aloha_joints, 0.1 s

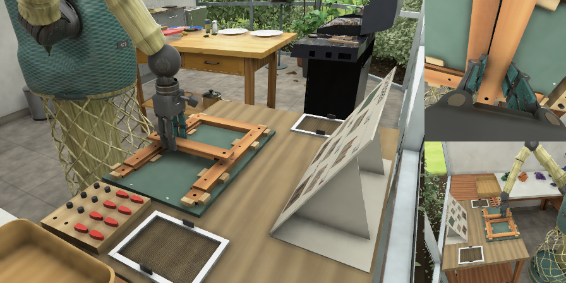R joints 138 21 6 118 -45 -28 33, 640 -297 64, -1 1 -100, -3 -100 0, 39. Torso joints 681. Base. Camera 1162 -937 493, -46 75 -48, 87 49 -5
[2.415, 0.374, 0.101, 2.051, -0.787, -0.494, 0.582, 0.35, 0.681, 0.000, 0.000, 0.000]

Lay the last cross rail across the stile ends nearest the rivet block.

[2.442, 0.461, 0.035, 2.030, -0.821, -0.526, 0.503, 0.22, 0.680, 0.000, 0.000, 0.000]
